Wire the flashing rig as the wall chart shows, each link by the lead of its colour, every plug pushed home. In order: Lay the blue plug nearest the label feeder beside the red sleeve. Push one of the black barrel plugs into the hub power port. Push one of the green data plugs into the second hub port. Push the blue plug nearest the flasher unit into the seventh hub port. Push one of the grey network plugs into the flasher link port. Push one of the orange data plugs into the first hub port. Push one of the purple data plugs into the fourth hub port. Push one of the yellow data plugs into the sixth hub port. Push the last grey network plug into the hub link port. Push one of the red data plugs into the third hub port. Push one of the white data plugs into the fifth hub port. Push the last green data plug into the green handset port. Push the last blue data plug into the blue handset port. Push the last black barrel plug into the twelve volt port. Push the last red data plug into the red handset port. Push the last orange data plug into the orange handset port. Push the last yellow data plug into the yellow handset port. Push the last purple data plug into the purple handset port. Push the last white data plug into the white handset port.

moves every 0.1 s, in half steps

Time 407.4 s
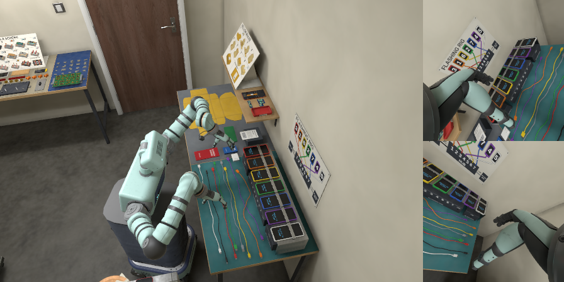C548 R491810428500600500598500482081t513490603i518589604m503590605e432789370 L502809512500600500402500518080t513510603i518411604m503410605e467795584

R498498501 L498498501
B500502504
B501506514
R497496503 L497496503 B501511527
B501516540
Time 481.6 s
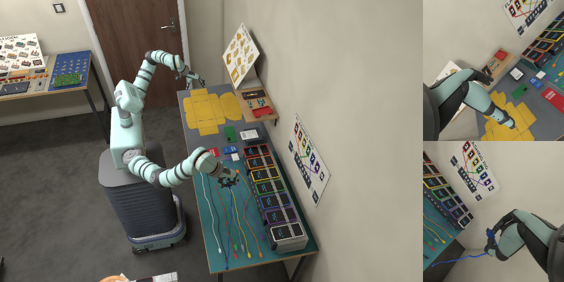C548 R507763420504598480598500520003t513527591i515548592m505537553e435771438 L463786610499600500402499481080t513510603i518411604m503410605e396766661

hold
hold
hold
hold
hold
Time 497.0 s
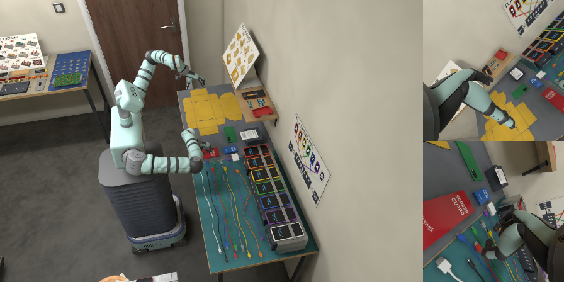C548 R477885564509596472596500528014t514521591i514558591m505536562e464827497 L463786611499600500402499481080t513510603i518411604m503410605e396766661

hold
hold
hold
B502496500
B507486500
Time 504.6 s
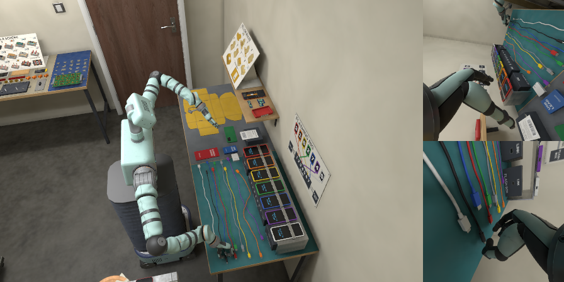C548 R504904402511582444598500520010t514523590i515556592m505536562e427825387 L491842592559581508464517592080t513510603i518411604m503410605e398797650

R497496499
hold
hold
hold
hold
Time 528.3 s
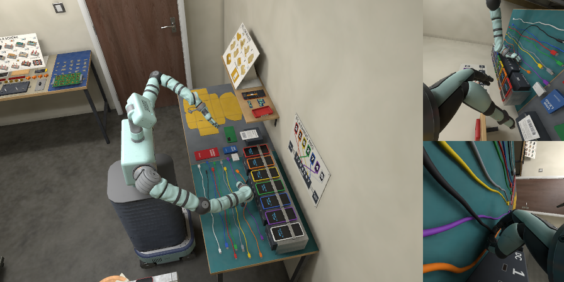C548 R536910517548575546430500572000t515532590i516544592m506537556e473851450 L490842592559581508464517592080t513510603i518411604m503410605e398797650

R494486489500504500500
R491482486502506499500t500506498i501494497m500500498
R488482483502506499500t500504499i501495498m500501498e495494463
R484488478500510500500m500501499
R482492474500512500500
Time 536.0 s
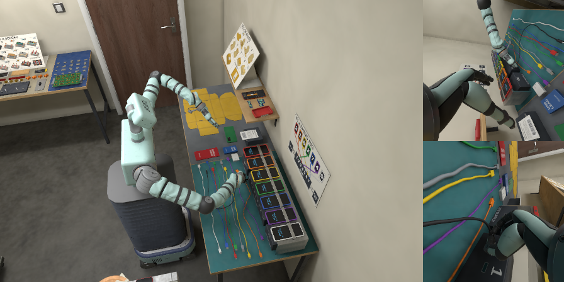C548 R538902524558581508484502599001t515528590i516547591m505537555e479837443 L490842592559581508464517592080t513510603i518411604m503410605e398797650

R504496499496490499500i500496498
R502496499t500504499i500495498m500500499
R502496499500498500500t500505498
Rt500506498i501494497m500501498
Ri502493496
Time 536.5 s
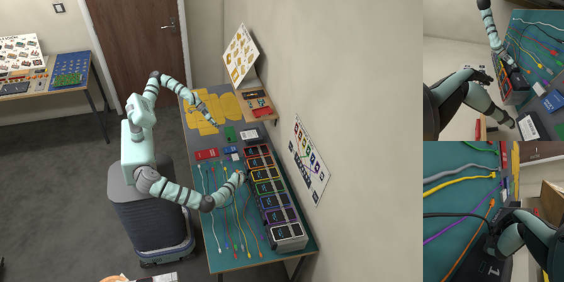C548 R539902524557581509479504598001t515528590i516547591m505537554e479837444 L490842592559581508464517592080t513510603i518411604m503410605e398797650

Rt500509496i502491495
R502498499497496499500t501514493i503486491
R502496499497492499500t501517491i502485489
R504496501498490501500t501518490i502484489
R504496501497492499500
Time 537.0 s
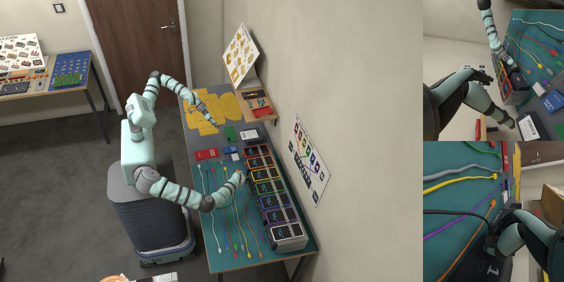C548 R539902524557582511474505597001t516528591i516546591m505538553e479838445 L490842592559581508464517592080t513510603i518411604m503410605e398797650

R506496500499496498500
R506496500500498500500
R508496499
hold
hold
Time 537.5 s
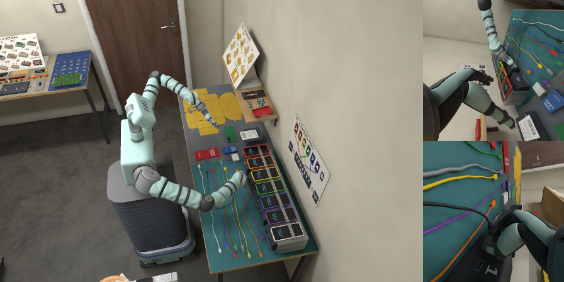C548 R540901524557582511472506596001t518529591i516546591m505538553e479838446 L490842592559581508464517592080t513510603i518411604m503410605e398797650

hold
hold
R508498497
R509498497
R511498496
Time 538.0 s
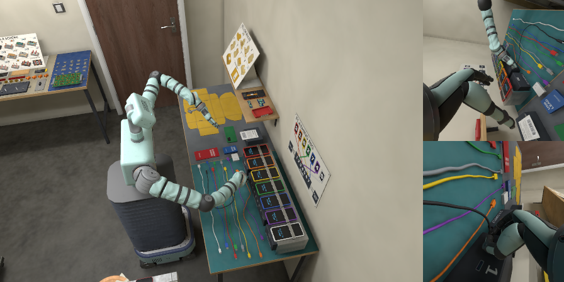C548 R540902524557582511472506596001t518529591i516546591m505538553e479838446 L490842592559581508464518592080t513510603i518411604m503410605e398797650

hold
R511498496t497517490
R514498497
hold
R508498497
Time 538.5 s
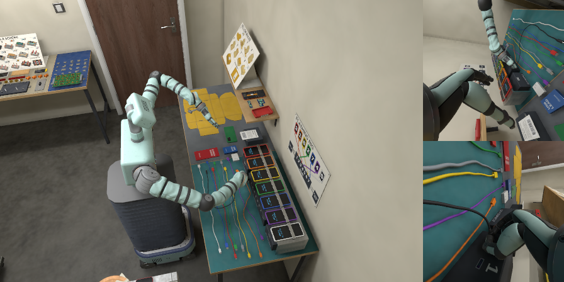C548 R541902524557582511472506596001t518529591i516546591m505538553e479839447 L490842592559581508464518592080t513510603i518411604m503410605e399797650

hold
hold
hold
R503498497
R501498496t499513493i503487492
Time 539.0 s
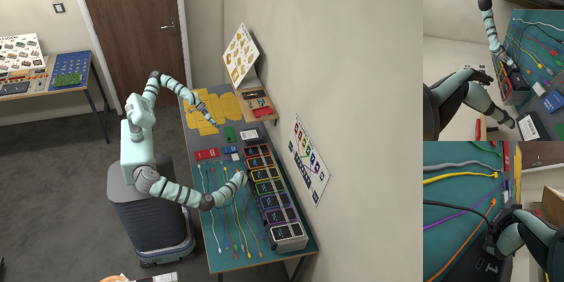C548 R541902524557582511472506596001t518529591i516546591m505538553e479839447 L490842592559581508464518592080t513510603i518411604m503410605e399797650

R501498496t499505498i501495498
Rt500499500i500501500
Rt500498500
Rt500497500i500502500
Rt500497500i500502500
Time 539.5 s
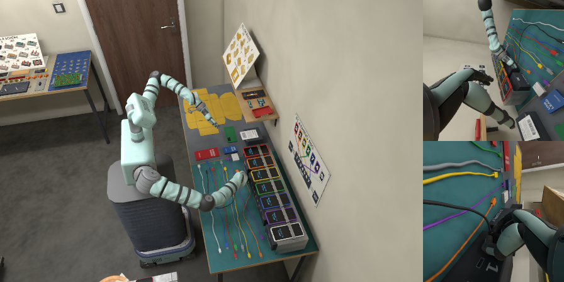C548 R541902524557582511472506596004t518527591i516548592m505538553e479839447 L490842592559581508464518592080t513510603i518411604m503410605e398797650

Rt500496500i499504500
R497496497t500498500
Ri499504500m500500501
Rt499501500m500499504
R497496499t498501500m500500505
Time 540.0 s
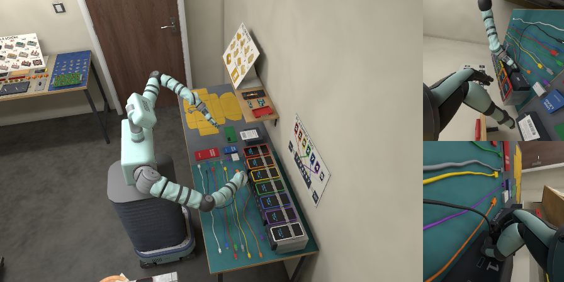C548 R541902524557582511472506596009t517524591i515553592m505538554e479839446 L490842592559581508464517592080t513510603i518411604m503410605e398797650

Rt498501500m500500505
Rt498501500m500500505
Rm500499503
Rm500499503
hold
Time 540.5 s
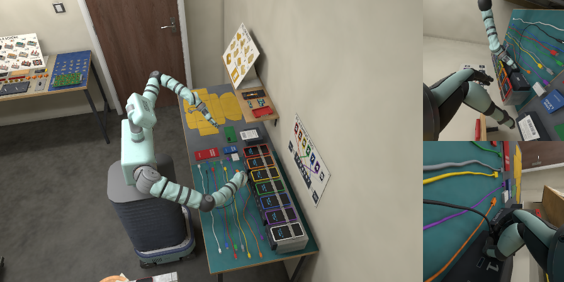C548 R541902524557582511472506596007t515525591i515554592m505537561e479839446 L490842592559581508464517592080t513510603i518411604m503410605e398797650

R495492498
R493486498m500500501e505486496
R486474496500502500500
R479462495500504500500
R469448492500510500500
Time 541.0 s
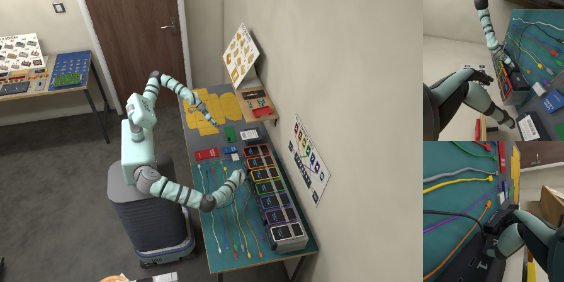C548 R538895523557581509475506597007t515525591i515554592m505536562e480833443 L491842592559581508464517592080t513510603i518411604m503410605e398797650

R459440485500514500500
R454444472501520502500
R457452458503526501500t500499500i500501500
R467466442503530501500
R478480425503534501500t500498500i500501500
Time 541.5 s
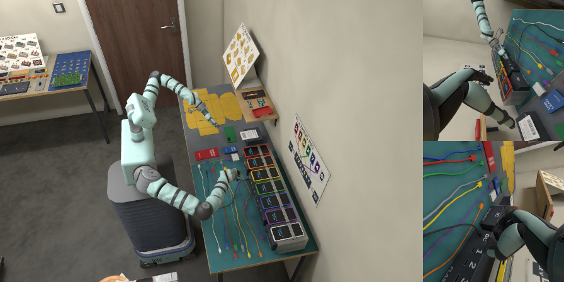C548 R528883512558581497499505600008t515525591i515555592m505536562e477825428 L490842592559581507464518592080t513510603i518411604m503410605e398797650

R485490416502534499500i500501500
R487496411502534499500t500498500i500501500
R489498409501536502500i500501500
R489498410501536502500t500498500i500502500
R489498410502536499500
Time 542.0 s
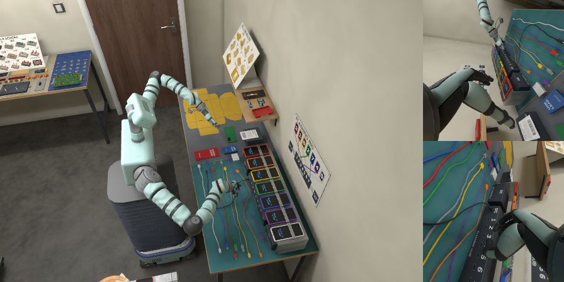C548 R524883486553582479532503595012t515522591i515557592m505536562e465826411 L490842592559581508464518592080t513510603i518411604m503410605e398797650

R489498409502536499500t499498500
R489498410500536500500
R489498410500536500500i499501500
R489500410500536500500t500499500
R490502412500536500500i500501500
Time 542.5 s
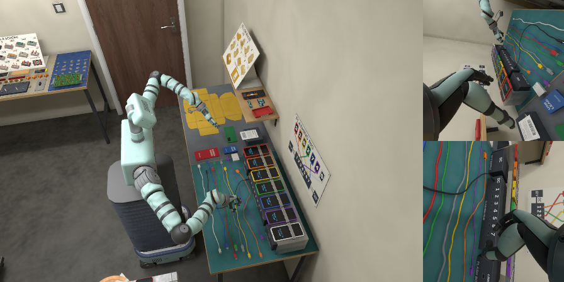C548 R521883461544582464563501578014t514521591i514558592m505536562e453823399 L490842592559581508464517592080t513510603i518411604m503410605e398797650

R491506416500536500500i500501500
R492510418502534499500
R490514419502534499500
R491518420501536502500
R491518422500536500500
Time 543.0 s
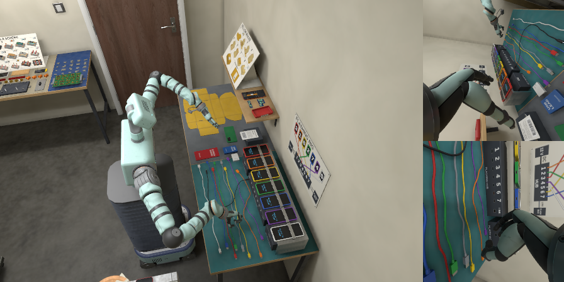C548 R519887438529583453585500553015t514520591i514559592m505536562e445820393 L490842592559581508464517592080t513510603i518411604m503410605e398797650

R490518423500536500500
R492522429500534500500e489496493
R493526439500530500500
R495534455500526500500
R496540470500520500500
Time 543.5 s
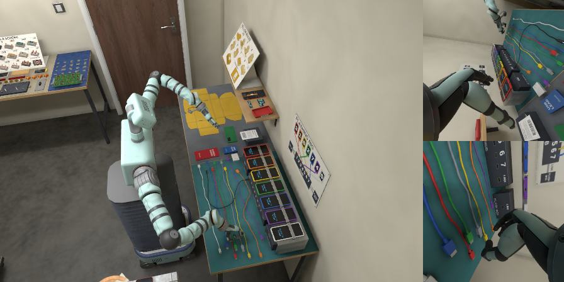C548 R517896421514584447596500526015t514520591i514559592m505536562e442821392 L490842592559581508464517592080t513510603i518411604m503410605e398797650

R497542486500514500500
R499538496500510500500
R498526501500506500500
R498516501500504500500
R498506501
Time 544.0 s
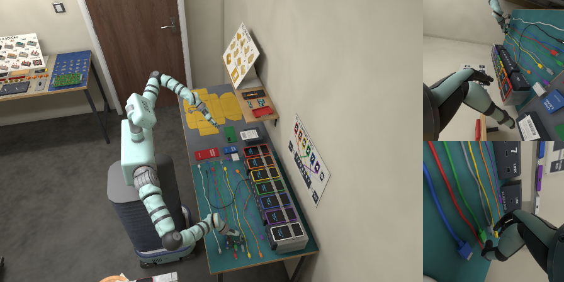C548 R517904420510584446598500519015t514520591i514559592m505536562e443829394 L491842592559581508464517592080t513510603i518411604m503410605e398797650

hold
hold
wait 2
R498498501e492516501
Re483528500
Re477534500
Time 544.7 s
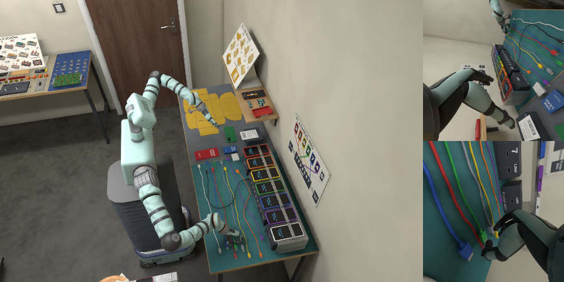C548 R517904420510584446598501519015t514520591i514559592m505536562e441832394 L491842592559581508464517592080t513510603i518411604m503410605e398797650

Re477536502
hold
hold
hold
R499496498500510500500i500499500
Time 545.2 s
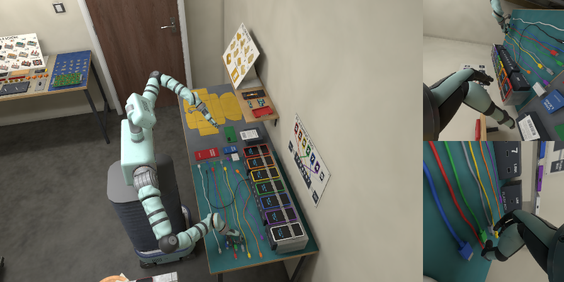C548 R517904420510584446598500519015t514520591i514559592m505536562e438836394 L491842592559581508464517592080t513510603i518411604m503410605e398797650

R500496494500520500500t500501500
R502498493498528501500t500503499i500497499
R502498493498532501500t500502500i500498500
R502496493497534499500t500502499i500497499
R503496490497536499500t501506498i501494498m500500498
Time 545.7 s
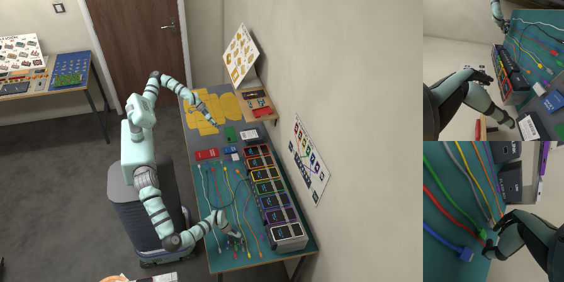C548 R517904418495583445600501493011t514522590i514556591m505536562e441843399 L491842592559581508464517592080t513510603i518411604m503410605e398797650

R503498490498536501500t500502500i500498500m500500501
R503496490498536501500t500503499i500496499m500500499
R503496490498536501500t500498501i500500501m500500501
R503496490498536501500t500499500i500499500
R503498490496536501500t501505499i501494498m500500499
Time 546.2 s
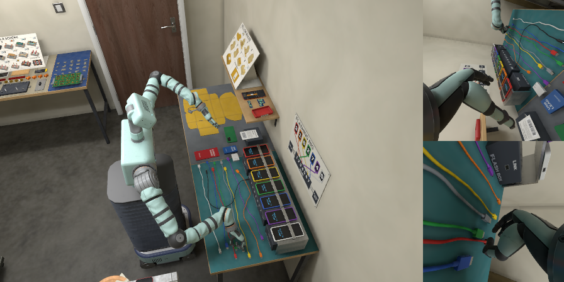C548 R517904415476583449591501459007t514525590i515552591m505536562e445851407 L491842592559581508464517592080t513510603i518411604m503410605e398797650

R503498490496536501500t500503501i500498501m500500501
R502496489498534501500t500501500i500499500
R500496489497534499500t500504499i500496499m500500499
R500498489497536499500t500502501i500499501m500501500
R502498489498536501500t500502499i500497499m500500499
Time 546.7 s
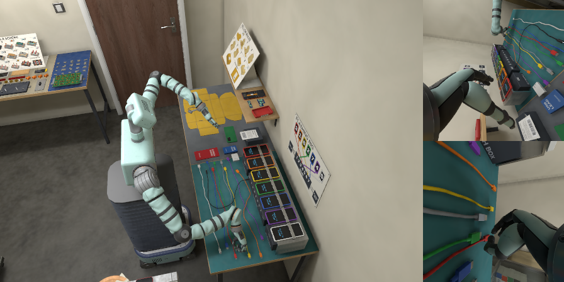C548 R518904412459582459571501430000t515530589i516548591m505536561e451857416 L490842592559581508464517592080t513510603i518411604m503410605e398797650

R502498489498534501500t500500501i500500501m500500501
R501500491498532501500t500501500i500499500
R500508494498522501500t501505498i501495498m500500499
R499516496498510501500t500501500i500499500m500500501
R497520499t500504498i500496498m500500499
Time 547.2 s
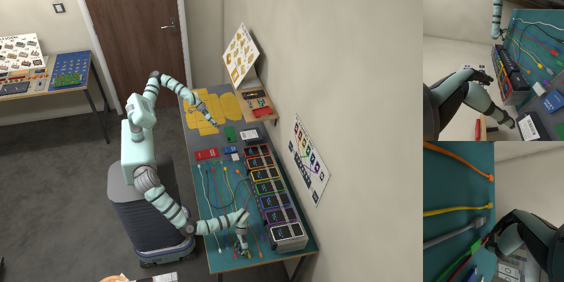C548 R518907410449581470552500415000t515533589i516545590m505536561e457858424 L491842592559581508464517592080t513510603i518411604m503410605e398797650

R497520499499500498500t499499502i499502502m500500501
R493514498
R487504498e495500491
R477502495t501498501i500501500
R470502494t501497502
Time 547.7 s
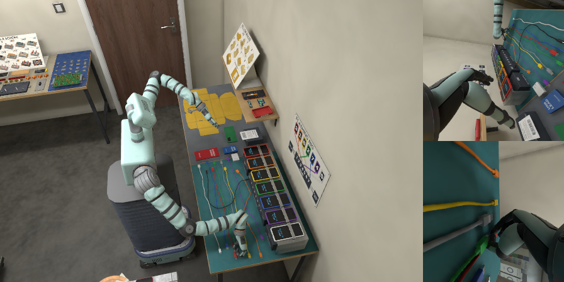C548 R516910410450581469552500415000t513534589i515547592m505536562e455858423 L490842592559581508464517592080t513510603i518411604m503410605e398797650

R466502493t502496502
R466500493t501498501
R470496494
R477490495i499502501
R489478498501498502500i500501501
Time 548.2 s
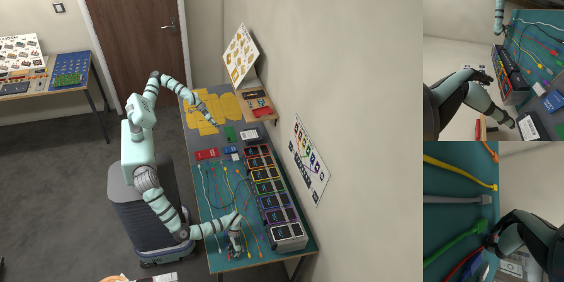C548 R509909408450581469552500415000t515531591i515547591m505536562e448862419 L490842592559581508464517592080t513510603i518411604m503410605e398797650

R501470502500492500500t500499500i500502500
R505476509500482500500
R504488511500470500500t500498500i500502500
R505494513502466499500e492476467
R504496511502466499500t499497500i499502500
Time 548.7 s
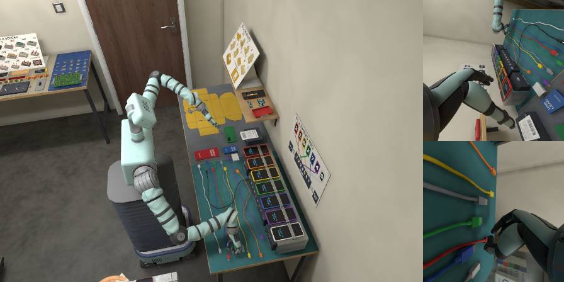C548 R510905410458581460569500427001t515529591i516550592m505536562e445858413 L491842592559581508464517592080t513510603i518411604m503410605e398797650

R504496511502464499500
R505496513502464499500t500498500i500502500
R505496513504464499500t500498500i500502500
R502496512504464499500i500502500
R502496512502466499500t500498500i499502500
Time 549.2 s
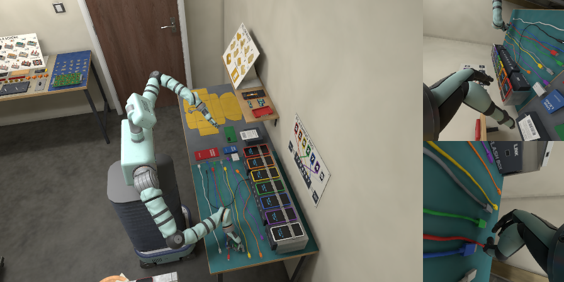C548 R512905414474582449590501455005t515526591i515552592m505536562e442852405 L491842592559581508464517592080t513510603i518411604m503410605e398797650

R504496511502466499500t500498500i499502500
R504496511502464499500t500497500i500502500
R504496511502464499500i500502500
R504496511504464499500t500497500i500503500
R504496511504464499500
